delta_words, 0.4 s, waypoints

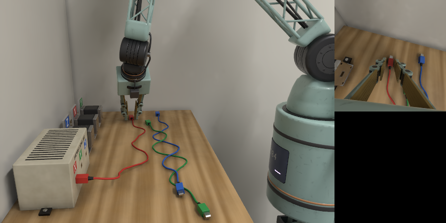R -150 383 1191, -12 82 56, 98 0 22, 30. Base. Camera 413, 0 30 95, 100 0 0

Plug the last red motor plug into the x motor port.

R up 1 close 29 B500500500
